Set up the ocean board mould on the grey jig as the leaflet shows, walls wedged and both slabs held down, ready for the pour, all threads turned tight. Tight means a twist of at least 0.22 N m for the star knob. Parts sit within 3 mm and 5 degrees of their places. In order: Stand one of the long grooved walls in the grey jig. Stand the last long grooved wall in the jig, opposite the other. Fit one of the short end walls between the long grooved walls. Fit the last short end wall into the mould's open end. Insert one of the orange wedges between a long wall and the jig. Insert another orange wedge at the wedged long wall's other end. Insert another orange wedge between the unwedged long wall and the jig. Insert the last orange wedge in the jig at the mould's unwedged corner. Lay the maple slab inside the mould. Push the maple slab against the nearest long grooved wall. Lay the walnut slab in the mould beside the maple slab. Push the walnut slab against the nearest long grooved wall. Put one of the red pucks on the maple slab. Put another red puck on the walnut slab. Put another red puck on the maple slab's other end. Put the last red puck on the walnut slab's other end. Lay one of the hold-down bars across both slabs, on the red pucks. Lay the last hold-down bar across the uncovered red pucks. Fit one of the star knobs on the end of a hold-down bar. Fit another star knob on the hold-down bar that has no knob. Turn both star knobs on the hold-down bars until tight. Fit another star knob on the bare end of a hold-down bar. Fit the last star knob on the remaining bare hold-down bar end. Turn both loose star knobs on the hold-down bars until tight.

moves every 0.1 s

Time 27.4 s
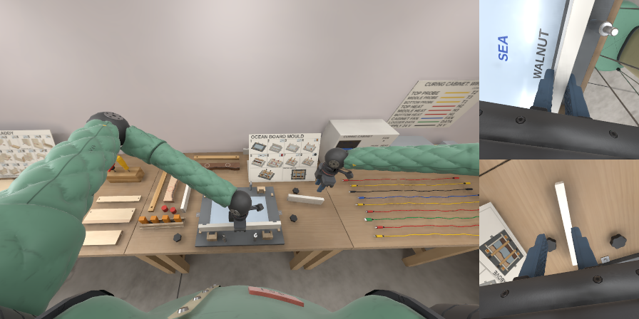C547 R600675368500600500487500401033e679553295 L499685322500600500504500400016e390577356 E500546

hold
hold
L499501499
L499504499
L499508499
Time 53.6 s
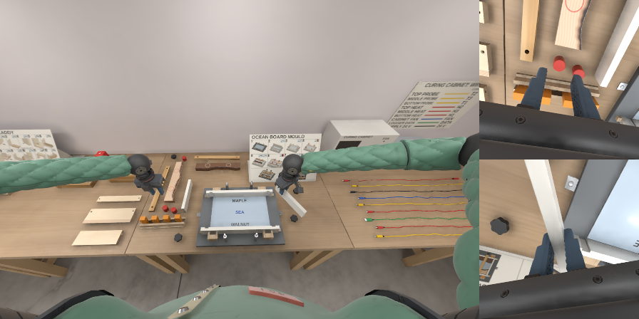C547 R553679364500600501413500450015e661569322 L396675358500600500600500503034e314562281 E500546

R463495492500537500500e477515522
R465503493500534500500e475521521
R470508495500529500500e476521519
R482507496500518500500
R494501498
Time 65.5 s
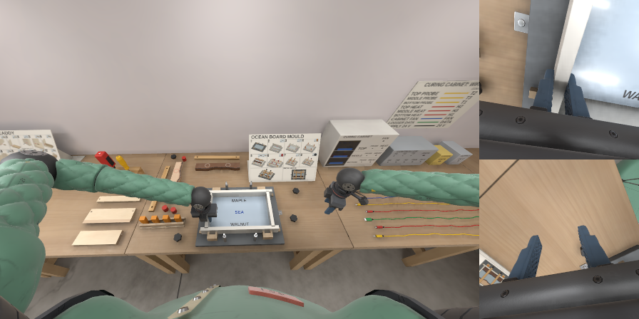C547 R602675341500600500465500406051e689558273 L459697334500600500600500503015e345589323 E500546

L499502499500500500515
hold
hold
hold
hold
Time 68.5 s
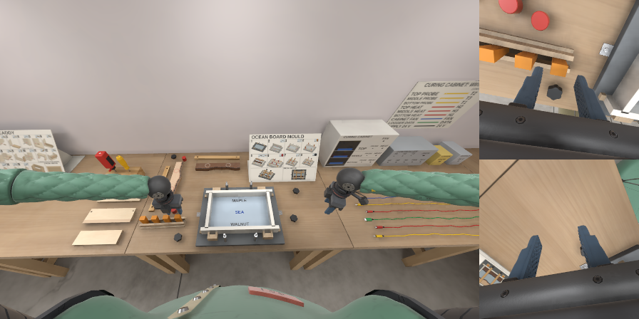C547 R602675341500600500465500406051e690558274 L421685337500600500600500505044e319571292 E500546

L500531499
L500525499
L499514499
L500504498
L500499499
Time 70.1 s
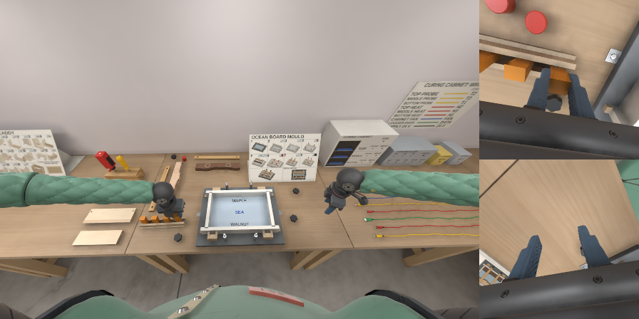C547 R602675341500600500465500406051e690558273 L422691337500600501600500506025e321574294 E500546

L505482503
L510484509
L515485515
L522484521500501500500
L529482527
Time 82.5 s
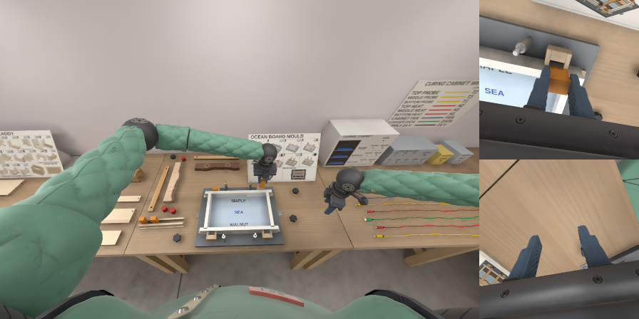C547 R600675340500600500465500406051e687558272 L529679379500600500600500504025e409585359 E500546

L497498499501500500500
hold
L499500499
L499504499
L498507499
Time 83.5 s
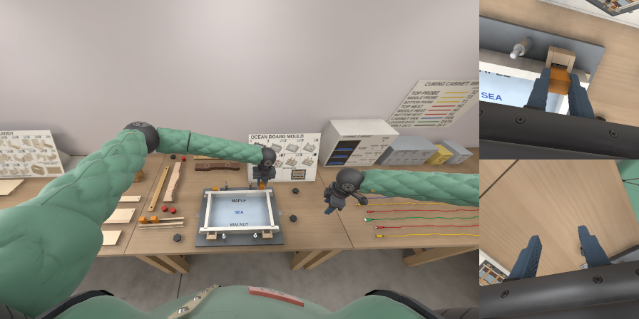C547 R601675340500600500465500406051e688558273 L529684378500600500600500504025e410588359 E500546

L499507497
L499511498
L499513499
L499514499
L499512498e509508499
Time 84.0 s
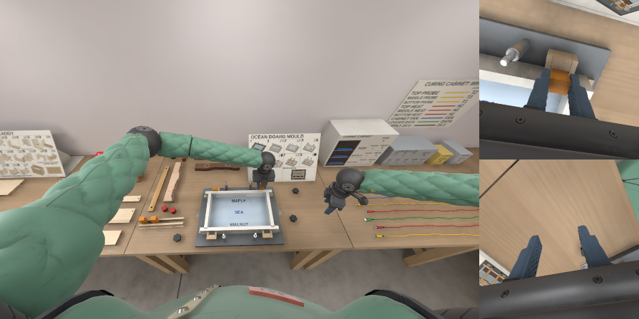C547 R601675340500600500465500406051e688558273 L529691378500600500600500504025e411592358 E500546

L499508498e509505500
L499504499
hold
L499500499
L499500499499500500500
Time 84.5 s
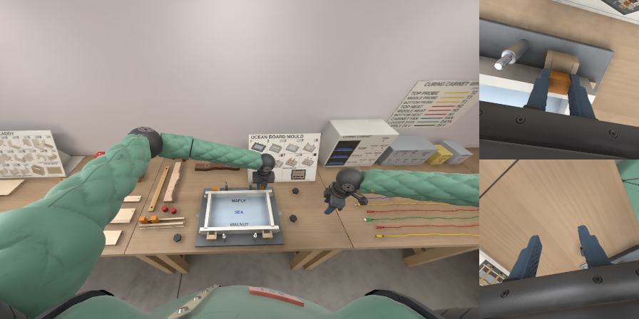C547 R601675341500600500465500406051e688558273 L529693378500600500600500503025e412593358 E500546

hold
hold
L499500499500500500515
hold
hold
hold
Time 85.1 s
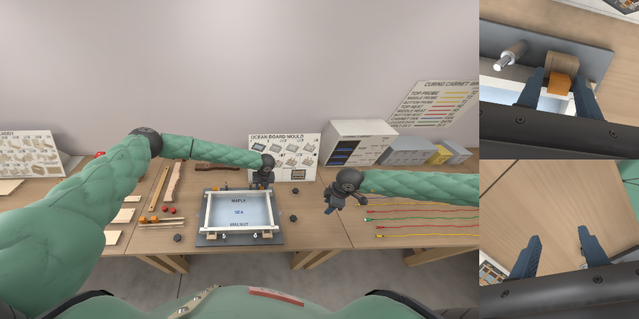C547 R601675341500600500465500406051e688558273 L529693378500600500600500503040e412593358 E500546

hold
hold
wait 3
L498498499
hold
L499498499
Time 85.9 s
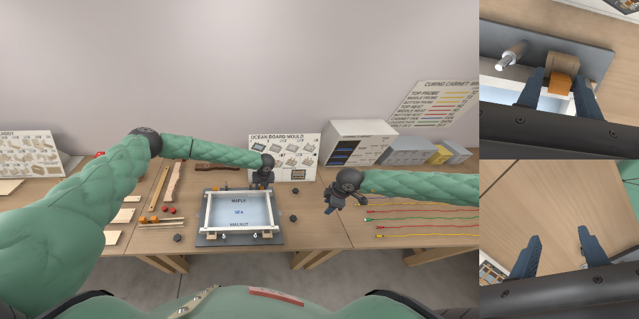C547 R601675340500600500465500406051e688558273 L529693377500600500600500503040e411593358 E500546

hold
hold
L499489499
L499480498
L497477498
L494480496
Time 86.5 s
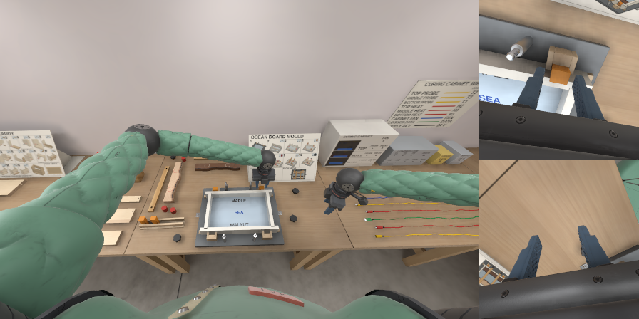C547 R601675340500600500465500406051e688558273 L528686377500600500600500503040e410590358 E500546

L488482493e492491501
L480484489500499500500e484491499
L467487484e472493495
L456491479499499500500e461495490
L448494478499499500500e455495486
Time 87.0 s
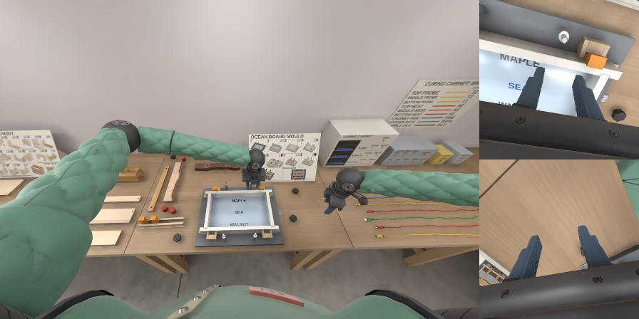C547 R601675340500600500465500406051e688558273 L515679371500600500600500504040e395585356 E500546

L442497479e451493483
L437499480500499500500e447495478
L436499482500499500503e446493475
L434500484e445491471
L433501486e447491468
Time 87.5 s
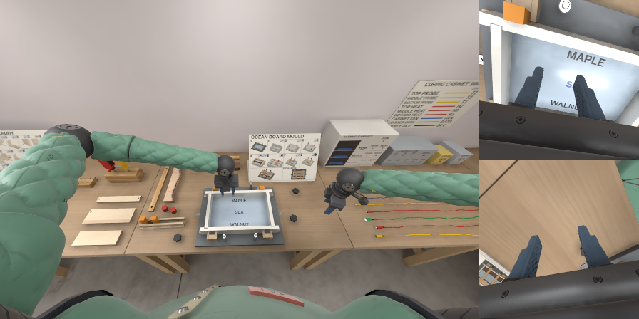C547 R601675341500600500465500406051e689558273 L483679361501600500600499506043e366580342 E500546

L432501486e447490464
L430501485e447489460
L432500485e451488458
L431502484e453490454
L433502484e456490452
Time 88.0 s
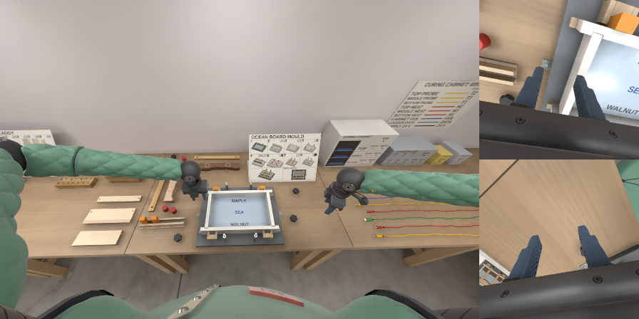C547 R602675341500600500465500406051e689558273 L448680354500600500600500506043e338574319 E500546

L433501483e459488450
L433501484e462486449
L433501484e465488446
L431502484e467488443
L432503484e473488446
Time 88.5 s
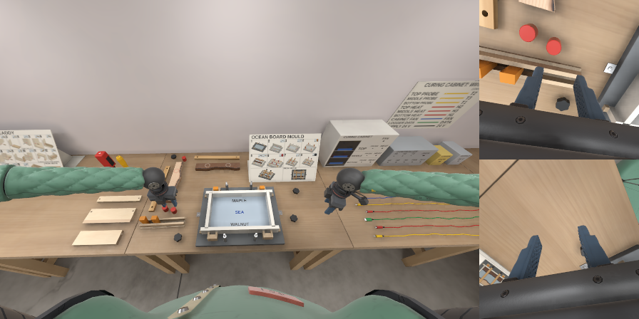C547 R602675341500600500465500406051e690558273 L413681346501600500600500506043e317567289 E500546

L440502486
L450501488
L472500493
L491500497
hold
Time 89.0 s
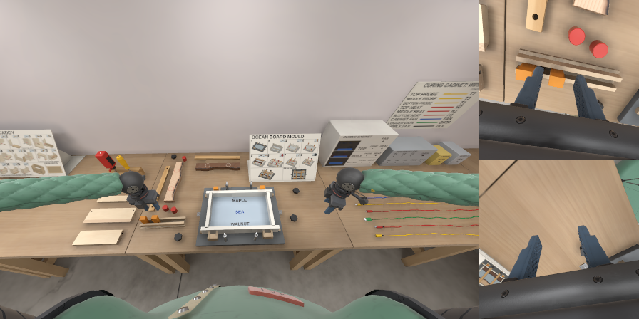C546 R602675342500600500465500406051e690558274 L393683341500600500600500506043e310564271 E500546

hold
hold
L500498498501500500500
L500502494
L501509487
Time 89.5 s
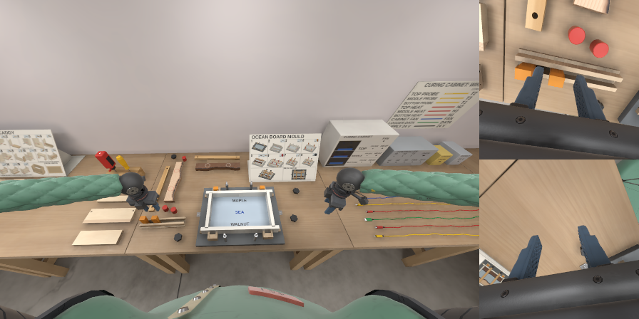C547 R602675341500600500465500406051e690558274 L393683340500600500600500506043e310564270 E500546

L501516484
L501520485
L501521490
L501520495e506507515
L500515499
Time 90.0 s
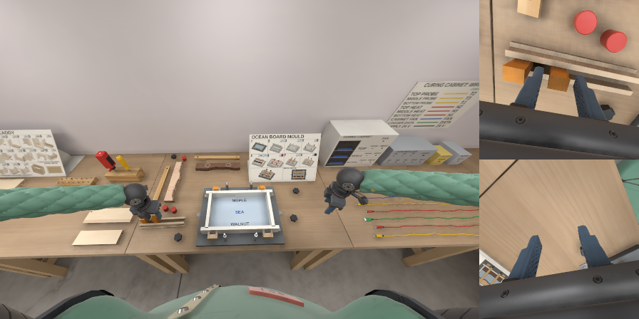C547 R602675342500600500465500406051e690558274 L394694335500600500600500506043e311567272 E500546

L500506499
L500501498
hold
L500498499500500500460
L500499499500500500460
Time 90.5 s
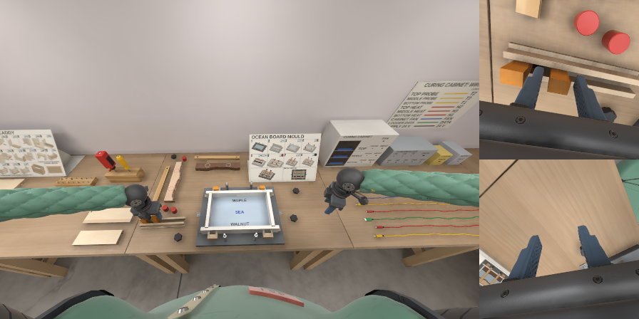C547 R602675341500600500465500406051e690558274 L394695335500600500600500506043e311567273 E500546

L500499499500500500460
L500499499500500500460
hold
hold
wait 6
L501499499
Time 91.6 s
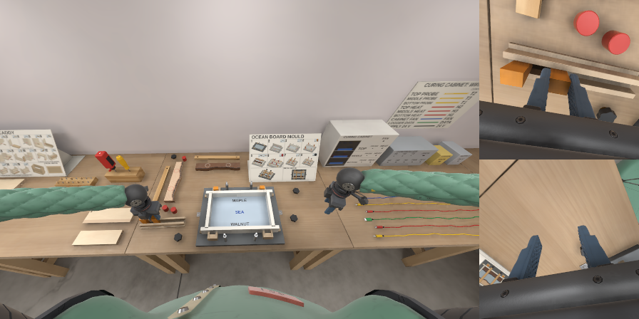C547 R602675341500600500465500406051e690558274 L394695335500600500600500506025e311567273 E500546

hold
L501499499
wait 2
L500490499
L500482499
L501481499500502500500
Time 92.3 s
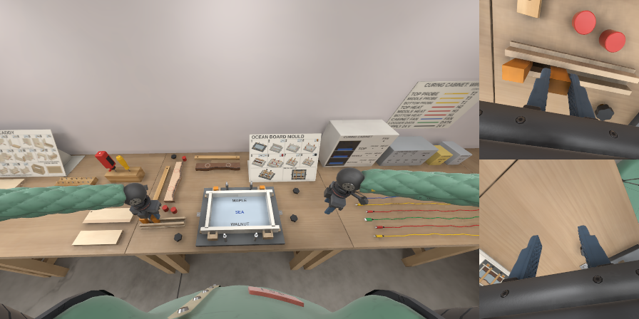C547 R602675341500600500465500406051e690558274 L394692335500600500600500506025e310566271 E500546

L503484498500504500500
L507487497500509500500
L512489497500514500500
L517490496500520501500
L520490494499523501500e505497519
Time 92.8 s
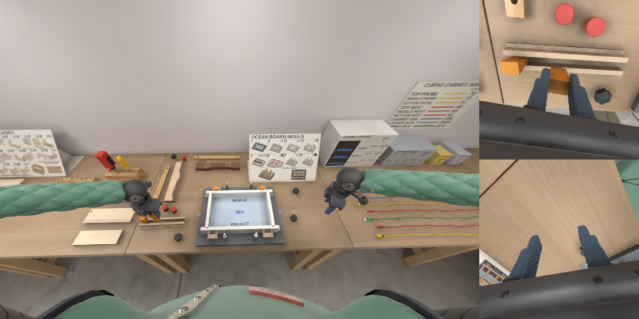C546 R602675342500600500465500406051e690558274 L398686334500600500599500490025e311565272 E500546

L523490493499527500500
L525490493499530500500
L526492491499532500500
L527491491500534499500e510499525
L529491491500535499500e512498529
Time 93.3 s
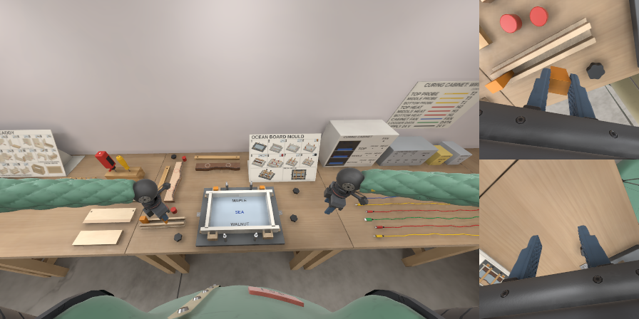C547 R602675341500600500465500406051e690558274 L411682331499600499580500440025e314565282 E500546

L530492492499536500500e513498533
L530493492499536500500e516500534
L530493492499537499500e518498535
L529493491499536499500e516504529
L530493491499536499500e516509527
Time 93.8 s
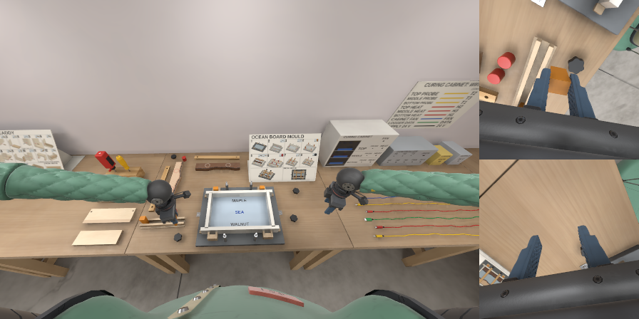C547 R602675341500600500465500406051e689558274 L428678327499600498520498402025e321564297 E500546

L530493492499537499500e519507530
L530494492500537499500e522500535
L529494492500536499500
L529494491499536499500
L529494490499537499500
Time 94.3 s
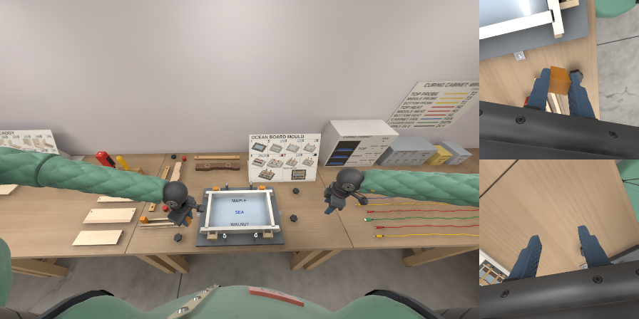C547 R602675341500600500465500406051e689558274 L444675323499600497454497411025e331566313 E500546

L529494490499537499500
L528495489500536498500e527507527
L528497488500536498500e526510525
L527502488501536498500e530505529
L526506489501535499500e535501533
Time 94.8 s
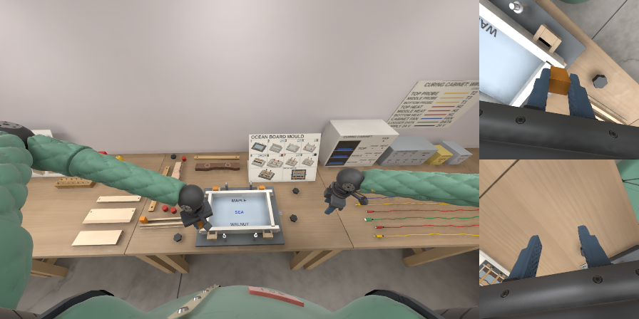C547 R602675341500600500465500406051e689558273 L458674318499600497411498454025e345567329 E500546

L523510491502532499500e534503529
L519513492502527499500e531503525
L511509495502516499500e520504514
hold
hold
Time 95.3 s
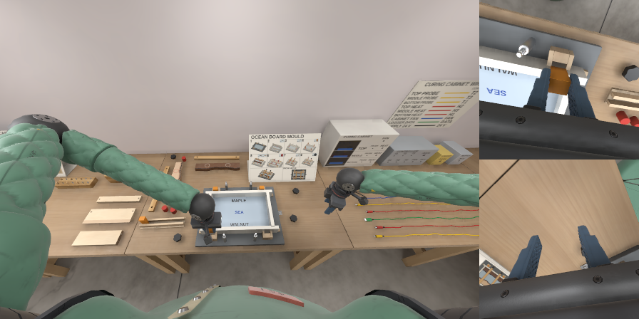C547 R601675341500600500465500406051e688558273 L467679315500600500400500497025e356569338 E500546

hold
hold
hold
L500503499e500506499
L499507499e498512496
